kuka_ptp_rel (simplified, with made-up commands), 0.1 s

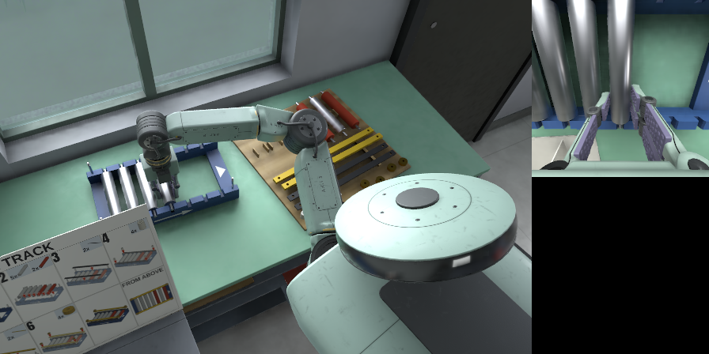R joints 32 111 -83 95 -68 95 80, 704 166 55, 0 0 -100, -25 -97 0, 31. Torso joints 604. Base. Camera 34 403 1083, 44 -39 -81, -60 -79 5

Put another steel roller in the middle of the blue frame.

PTP_REL {A1 -0.06, A2 -0.13, A3 -0.14, A4 0.02, A5 -0.07, A6 -0.09, A7 0.01}
GRIP(22.3)
